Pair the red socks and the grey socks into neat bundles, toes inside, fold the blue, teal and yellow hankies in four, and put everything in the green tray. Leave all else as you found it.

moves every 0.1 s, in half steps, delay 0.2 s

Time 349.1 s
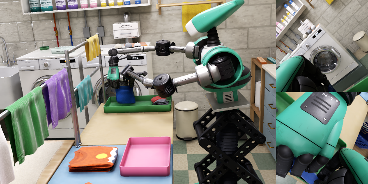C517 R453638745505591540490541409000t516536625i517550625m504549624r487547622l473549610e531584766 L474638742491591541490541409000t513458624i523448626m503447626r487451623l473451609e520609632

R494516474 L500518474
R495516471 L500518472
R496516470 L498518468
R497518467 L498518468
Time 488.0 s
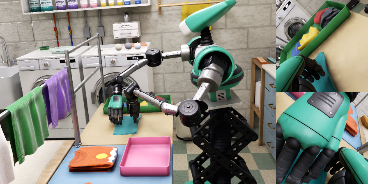C517 R459660658502600499490500400048t515515624i521578626m504579626r487579622l472581609e513594742 L481660654490599503490502401049t515485625i521422626m504421625r487421622l473419609e543628579

R501504502499500498500 L500518500
L500516500
L500512500
R502500499 L500508500
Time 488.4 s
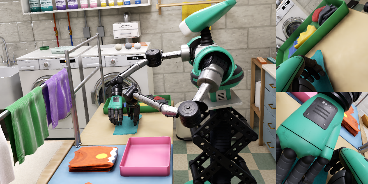C517 R460661657503600500490500400048t515515624i521578626m504579626r487579622l472581609e513595741 L481664654492600503490502401049t515485625i521422626m504421625r487421622l473419609e544629579

Lt500500499
hold
hold
hold
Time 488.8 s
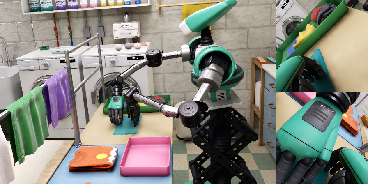C517 R460661657503600499490500400048t515515624i521578626m504579626r487579622l472581609e513595741 L481664654491600503490502400049t515485624i521422626m504421625r487421622l473419609e544629579

Li500501500m500501500r500501500l500502500
Lt500495501i500505500m500505500r500505500l500506500
hold
Li500505500m500505500r500505500l500506500
Lt500495500i500506500m500505500r500506500l500506500
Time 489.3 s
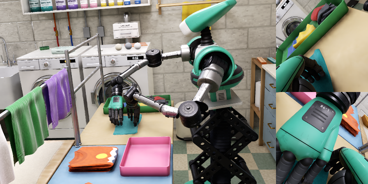C517 R460661657503600499490500400048t515515624i521578626m504579626r487579622l472581609e513595741 L481664654491600503490502400045t515485625i521426626m504425625r487424622l473424609e544629579

Lt500494500m500505500r500506500l500505500
Li500506500m500505500r500506500l500505500
Lt500493500i500506500m500505500r500506500l500505500
Lt500493500i500506500m500505500r500506500l500505500
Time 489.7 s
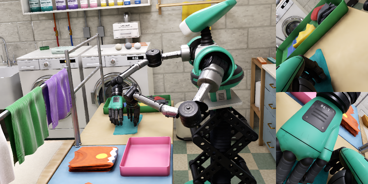C517 R460661657503600499490500400048t515515624i521578626m504579626r487579622l472581609e513595741 L481664654491600502490502400037t515483625i521431626m504432625r487432622l473430609e544629579

Lt500492500i500506500m500505500r500506500l500505500
Lt501491499i500506500m500505500r500506500l500504500
Lt501490499i500507500m500505500r500506500l500504500
Lt501491500i500507500m500505500r500506500l500504500
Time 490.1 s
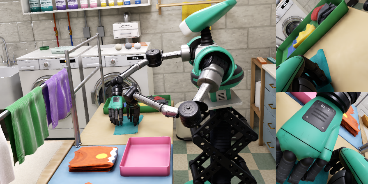C517 R460661657503600499490500400048t515515624i521578626m504579626r487579622l472581609e513595741 L481664654491600503490502400025t514478625i521438626m504438625r487439622l473437609e544629579

Lt500494500i500507499m500505500r500506500l500504500
Lt500494500i500502499m500506500r500506500l500504500
Lt500493500m500506500r500506499l500504500
Lt500493500i500498500m500506500r500506499l500504500
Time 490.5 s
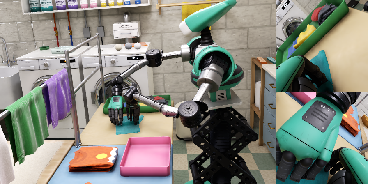C517 R460661657503600499490500400048t515515624i521578626m504579626r487579622l472581609e513595741 L481664655491600503490502401010t515469625i521445625m504445626r487447622l473442609e544629579

R498500501 Lt500492499m500506499l500505500
Lt500491499m500506499l500505500
Lt500490499l500505500
Lt500492499i500501500m501502499
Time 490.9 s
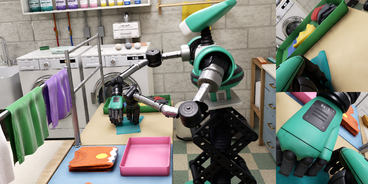C517 R460661657503600499490500400048t515515624i521578626m504579626r487579622l472581609e513595741 L481664654491600503490502400004t515466626i521443626m503451626r487453621l473448609e544629579

Lt501485495i500506498m501505498
Lt502478492i499511497m501507497
Lt503473489i499513495m501509496
hold
hold
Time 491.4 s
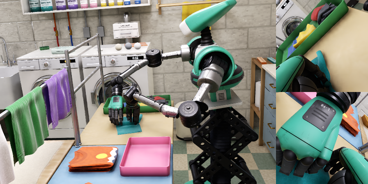C517 R460661657503600499490500400048t515515624i521578626m504579626r487579622l472581609e513595741 L480664654491600503490502400000t515463626i521446625m504451626r487453621l473451609e544629579

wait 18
L500504500501500502500
L501498502501500504500
L503492500501500507500
L503486500502500509500
L503482500502500512500
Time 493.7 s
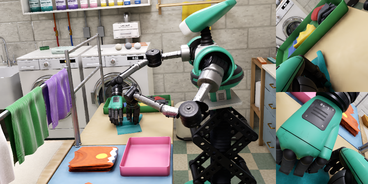C517 R460661657503600499490500400048t515515624i521578626m504579626r487579622l472581609e513595741 L480664654489599503490502401000t515463625i521446625m504451627r487453621l473451609e545629578

L503480500503500513500
L502480499502500512500
L502482499500500510500
L502484499502500509500
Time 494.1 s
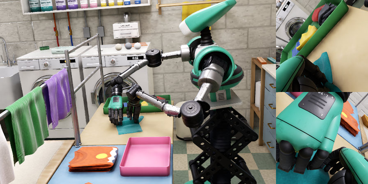C517 R460661657503600499490500400048t515515624i521578626m504579626r487579622l472581609e513595741 L481660654481598504490502401000t515463625i521446625m504451627r487453621l473451609e547628576

L503488500502500509500
L501492502
hold
hold
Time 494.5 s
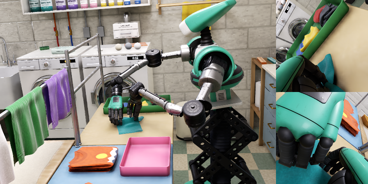C517 R460661657503600499490500400048t515515624i521578626m504579626r487579622l472581609e513595741 L481657654474597505490502401000t515463625i521446625m504451627r487453621l473451609e548627574

hold
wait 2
R502504499t500506500i500494500m500494500r500495500l500495500
R502508499
R502510499t500506500i500494500m500494500r500495500l500495500
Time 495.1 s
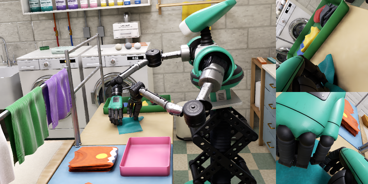C517 R460661657503600499490500400046t515516625i521577626m504577626r487578622l472580609e513595741 L481657654474597505490502401000t515463625i521446625m504451627r487453621l473451609e548627574

R502508499t500505500i500494500m500494500r500495500l500495500
Rt500504500i500494500m500494500r500495500l500495500
Rt500504500i500493500m500494500r500495500l500495500
Rt500505500i500493500m500494500r500494500l501495500
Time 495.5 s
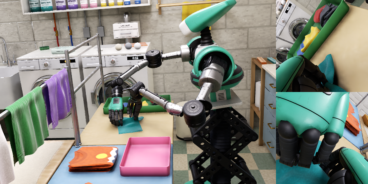C517 R460663657503600499490500400030t515523625i521568626m504568626r487571622l472572609e513596741 L481657654474597505490502401000t515463625i521446625m504450627r487453621l473451609e548627574

Rt500505500i500493500m500494500r500494500l501495500
Rt500505500i500493500m500494500r500494500l500495500
Rt500505500i500493500m500494500r500494500l500495500
Rt500505500i500492499m500494500r500494500l500495500
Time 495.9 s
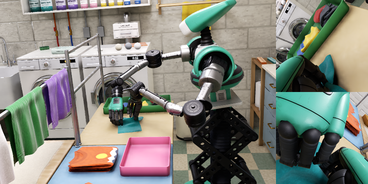C517 R460663657503600499490500400017t515528625i521560626m504561626r487563622l473566609e513596741 L481657654474597505490502401000t515463625i521446625m504450627r487453621l473451609e548627574

Rt500506500i500492499m500494500r500494500l500495500
Rt500507500i500492499m500494500r500494500l500495500
Rt500509499i500492499m500494500r500494500l500495500
Rt500505499i500493498m500494500r500494500l500495500
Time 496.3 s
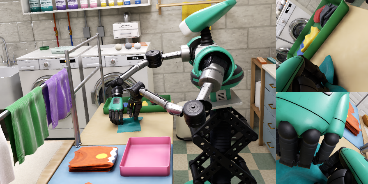C517 R460663657503600499490500400008t515531626i521554626m504554626r487556622l472559609e513596741 L481657654474597505490502401000t515463625i521446625m504450627r487453621l473451609e548627574

Rt500508498m500498499r500493500l500493500
Rt501518495i499492497m501497498l500493500
Rt502526491i498489495m501495497
Rt503528490i498487495m501493497
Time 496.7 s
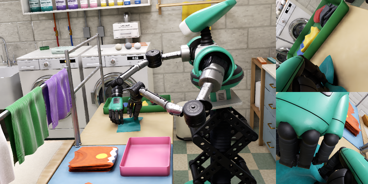C517 R460663657503600499490500400002t515533626i522549625m504551626r487548622l472552610e513596741 L481657654474597505490502401000t515463625i521446625m504450627r487453621l473451609e548627574

hold
hold
hold
Ri498486494m500492496
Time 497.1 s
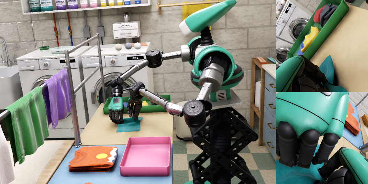C517 R460663657503600499490500400001t515535626i522550625m504552626r487547622l472549609e513596741 L481657654474597505490502401000t515463625i521446625m504450627r487453621l473451609e548627575

hold
hold
Rm501492496
hold
R503500500 L502496499
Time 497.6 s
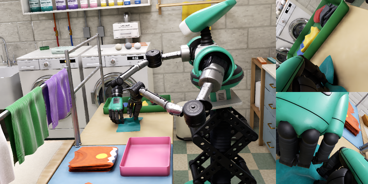C517 R460663657503600499490500400000t516535626i525549625m503551626r487547622l472549609e513596741 L481657654474597505490502401000t515463625i521446625m504450627r487453621l473451609e548627574

R502494499 L502490499499498498500
R500484500 L500484500
R500476500501500502500 L500478500496498498500
R501472502 L500476500
R500472500500498503500 L501474502497500500500
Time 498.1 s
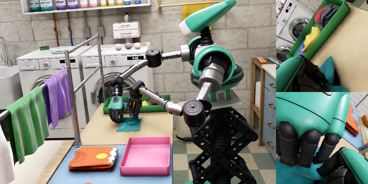C517 R460660657503600500490500400000t516535625i526549625m503551626r487547622l472549609e513594742 L481654654475597503491501400000t515463625i521446625m504450627r487453621l473451609e547626575

R500468500 L501472502499500498500
R500466500e500476503 L500468500
R500464500 L500468500
R500462500 L500466500499500498500
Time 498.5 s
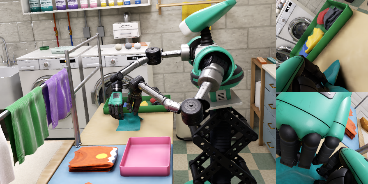C517 R460654657502600500491500400000t516535625i526549625m503551626r487547622l472549609e513590743 L481649654476597502491500400000t515463625i521446625m504450627r487453621l473451609e545624575

R500462500 L501466502
R500460500501500502500 L500466500
R500460500 L500466500
R501460502 L502464499
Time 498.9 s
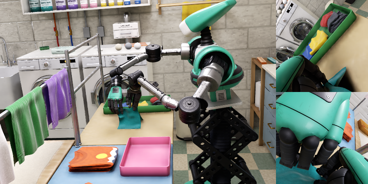C517 R460646657501600500491500400000t516535625i526549625m503551626r487547622l472549609e513586744 L481642654477597502491500400000t515463625i521446625m504450627r487453621l473451609e543622576

R498460501 L502464499
R500460500e504474502 L500466500
R500460500 L500466500
R500462500498500501500 L500468500500500497500
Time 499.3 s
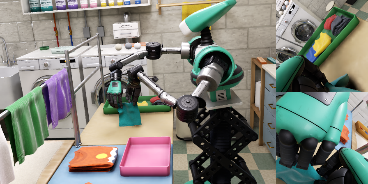C517 R460638657501600500491500400000t516535625i526549625m503551626r487547622l472549609e514582744 L481634654477597502491500400000t515463625i521446625m504450627r487453621l473451609e540620576

R500464500 L500468500
R500468500 L501470502
R500468500 L503472500
R502470499 L500474500
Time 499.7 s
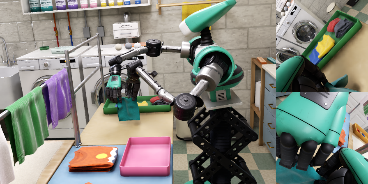C517 R460630657500600499491499400000t516535625i526549625m503551626r487547622l472549609e514579745 L481628654478598502491500400000t515463625i521446625m504450627r487453621l473451609e538618577

R500472500 L500476500
R501478502 L500480500
R500482500 L500484500
R500490500
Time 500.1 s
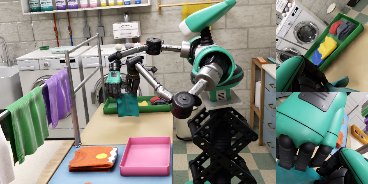C517 R460625657500600499491499400000t516535625i526549625m503551626r487547622l472549609e514576744 L481623654478597502491500400000t515463625i521446625m504450627r487453621l473451609e536617578

hold
hold
hold
hold
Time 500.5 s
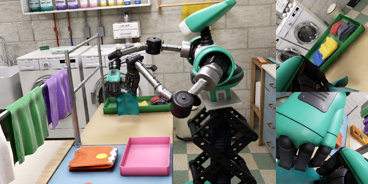C517 R460624657500600499491499400000t516535625i526549625m503551626r487547622l472549609e515576744 L481622654478598502491500400000t515463625i521446625m504450627r487453621l473451609e535617578

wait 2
R499498511503500500500 L499498511
R496496521 L498496522503500500500
R494496531506500501500 L494496531
R493498533e504488515 L493498533506500501500
R492498537506500501500 L493498536506500501500
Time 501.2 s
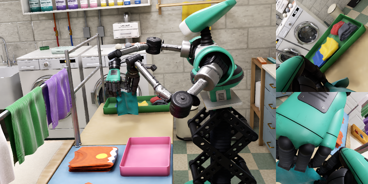C517 R459623660500600501491501400000t516535625i526549625m503551626r487547622l472549609e515576746 L480622657478597503491501400000t515463625i521446625m504450627r487453621l473451609e533617580

R493496539506500501500 L494498538506500501500
R491496540506500501500 L493496542506500501500
R491496543507500499500 L492498545506500501500
R491498546507500499500 L492498547507500499500
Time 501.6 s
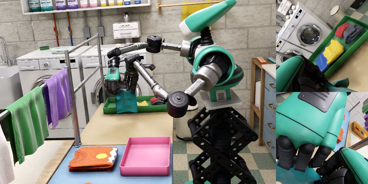C517 R458623668499600505491505401000t516535625i526549625m503551626r487547622l472549609e516574750 L479621665478597506491505401000t515463625i521446625m504450627r487453621l473451609e530618585

R492498547507500499500 L492498547508500501500
R492498550507498499500 L492498550508498501500
R491498553507498499500 L493498552508498501500
R491498553507500499500e506494521 L491498553508500501500
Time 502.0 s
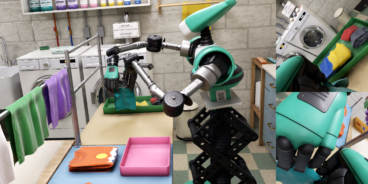C517 R456623678500600510491510401000t516535625i526549625m503551626r487547622l472549609e517574754 L477621675478597511491509401000t515463625i521446625m504450627r487453621l473451609e526619591

R490500554508500501500e508490519 L490500554507500499500e484500531
R490500554508500501500e507492518 L489500557507500499500
R489498557508500501500e509494521 L489498557508498501500
R492502557507500499500e505500519 L492502557508498501500
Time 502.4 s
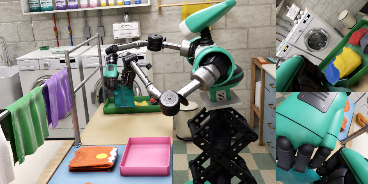C517 R454623689499599515492515401000t516535625i526549625m503551626r487547622l472549609e518572758 L474621686478596516492514401000t515463625i521446625m504450627r487453621l473451609e522619599

R491500559508498501500e508496519 L491502556508500501500
R489502557508498501500 L489504557508500501500
R489502557508500501500 L491502559508500501500
R491502556507500499500 L492502557508498501500
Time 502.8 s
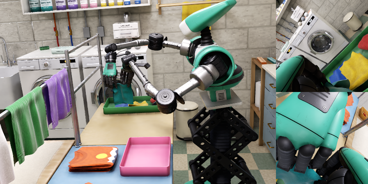C517 R451623703498598521492521403000t516535625i526549625m503551626r487547622l472549609e520572763 L472622700478595522492521402000t515463625i521446625m504450627r487453621l473451609e520621606

R492504557509500498500 L492504557508498501500
R494504556508500501500 L494504556508500501500
R494504553508498501500 L494504556508500501500
R494504553508498501500e508494514 L494504553508498501500
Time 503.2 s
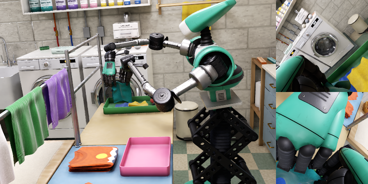C517 R449624713499597526492526404000t516535625i526549625m503551626r487547622l472549609e521573766 L470623711478594526493525404000t515463625i521446625m504450627r487453621l473451609e518621615

R494506551507500499500 L494506551508498501500
R496504549507500499500 L496508549508500501500
R498508548507500499500 L498510548507500499500
R496510547506500501500 L498512545506500501500
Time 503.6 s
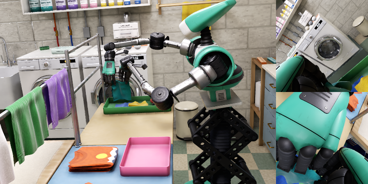C517 R448625724498595531493530405000t516536625i526549625m503551626r487547622l472549609e522572769 L469624722477592531493531405000t515463625i521446625m504450627r487453621l473451609e517622622

R497514544506500501500 L498512542506500501500
R497514541506498501500 L498514540506498501500
R499514537506498501500 L500514538506498501500
R499514534506500501500 L500516536506500501500
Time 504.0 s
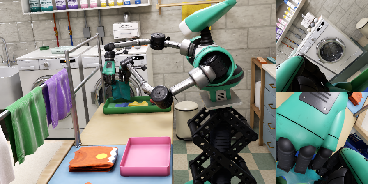C517 R447627734498594535493535406000t516536625i526549625m503551626r487547622l472549609e523574772 L468626731478591535493534406000t515463625i521446625m504450627r487453621l473451609e517623629

R501514533506500501500e503496507 L498516532506500501500
R500512528 L499512531
R500508526503500500500 L500510526503500500500
R501506514 L501504514503500500500
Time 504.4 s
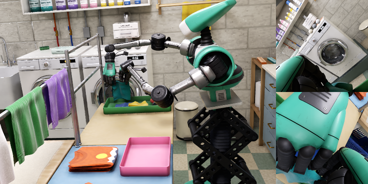C517 R447630741497592538493538408000t516536625i526549625m503551626r487547622l472549609e524574774 L468630739477590538493538408000t515463625i521446625m504450627r487453621l473451609e518624634

hold
hold
hold
R500498500
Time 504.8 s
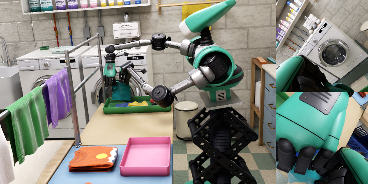C517 R447631744498592539493539408000t516536625i526549625m503551626r487547622l472549609e525575775 L468631742477589539493539408000t515463625i521446625m504450627r487453621l473451609e518624635

hold
R500502500 L501502502
R501506502 L501506502
R501510502502500499500 L500510503503500500500
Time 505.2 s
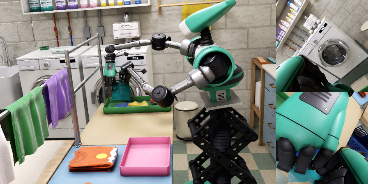C517 R447631744498592539493539408000t516536625i526549625m503551626r487547622l472549609e525575775 L468631742477589539493539408000t515463625i521446625m504450627r487453621l473451609e518624635

R500512503 L500512503
R500514500503500500500 L500514500
R499514498 L500516497
R501514494 L501516494
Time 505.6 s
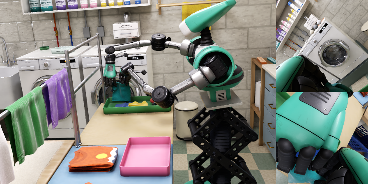C517 R447634744498592540493539408000t516536625i526549625m503551626r487547622l472549609e524576774 L468633742477589540493540409000t515463625i521446625m504450627r487453621l473451609e519626635

R501514489 L501514489
R500514484 L500512484503500500500
R499514483 L498512481
R498512481 L498512481
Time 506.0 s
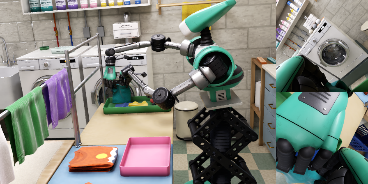C517 R447637743498592540493540409000t516536625i526549625m503551626r487547622l472549609e524577774 L468636741477589540493540409000t515463625i521446625m504450627r487453621l473451609e520628633

R499510480 L498510481
R499510480 L499512480
R499510480 L499512480
R499510483 L498510481
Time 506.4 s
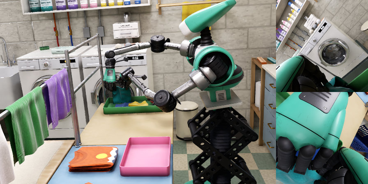C517 R447639739498592540493540409000t516536625i526549625m503551626r487547622l472549609e523578772 L467639737477588541493541409000t515463625i521446625m504450627r487453621l473451609e521630630

R499512483 L499510483
R499512483 L499512483
R501510482 L499512483
R499510483 L499510483
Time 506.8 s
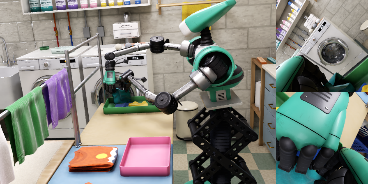C517 R446642735498591540493540409000t516536625i526549625m503551626r487547622l472549609e521579770 L467642732477588541493541409000t515463625i521446625m504450627r487453621l473451609e522632627

R500510484 L500510484
R499510486 L500510487
R500508487 L498510488
R500508490e495498491 L498508488
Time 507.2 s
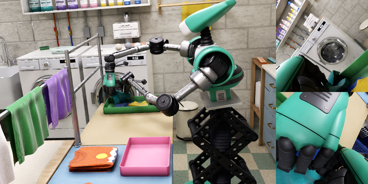C517 R446644732498591540493540409000t516536625i526549625m503551626r487547622l472549609e520580769 L467644729477588541493541409000t515463625i521446625m504450627r487453621l473451609e523633625

R500506490 L500506490
R499504493 L502504493
L502502496
R500500500
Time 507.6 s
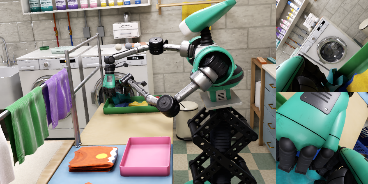C517 R446646730498592540493540409000t516536625i526549625m503551626r487547622l472549609e520580767 L467645727477588541493541409000t515463625i521446625m504450627r487453621l473451609e524634623

hold
hold
R501500494 L499500496
R500502490 L500502490
R499504486 L499504486
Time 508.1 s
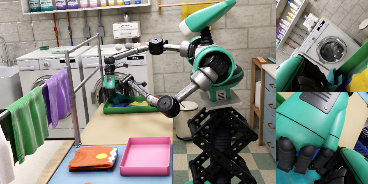C517 R446646729498592540493540409000t516536625i526549625m503551626r487547622l472549609e520580767 L467646727477588541493541409000t515463625i521446625m504450627r487453621l473451609e524634623

R500504484 L499506483
R501506482 L498506481
R499506480 L499506480
R499508480 L499508480
